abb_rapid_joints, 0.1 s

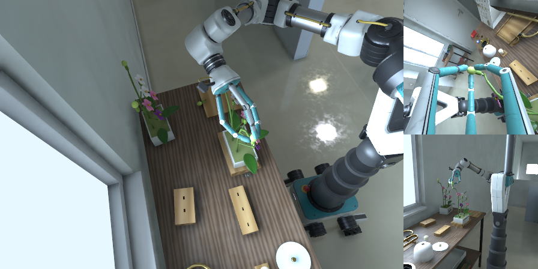R joints 76 56 -51 111 141 -74 131, 452 -36 442, -26 87 -41, 13 -39 -91, 17, tips 0 -14 199, 13 8 200, -12 8 199. Torso joints 403. Base. Camera 587 269 1079, 0 -48 -88, -98 19 -10
MoveAbsJ [75.6,55.8,-51.4,110.7,141.3,-73.9,130.6], vmax, fine, tool0;
g_MoveTo 17.1;
Set_thumb [0.0,-14.3,199.2];
Set_index [13.4,8.3,199.5];
Set_middle [-12.4,8.2,198.8];
Set_torso [402.8];
Set_base [0.0,0.0,0.0];

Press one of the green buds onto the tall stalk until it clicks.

MoveAbsJ [75.5,55.9,-51.4,110.9,141.1,-73.7,130.4], vmax, fine, tool0;
g_MoveTo 1.5;
Set_thumb [0.0,-1.5,195.4];
Set_index [-6.4,-4.0,191.4];
Set_middle [5.6,-0.9,191.7];
Set_base [0.0,-0.1,0.0];
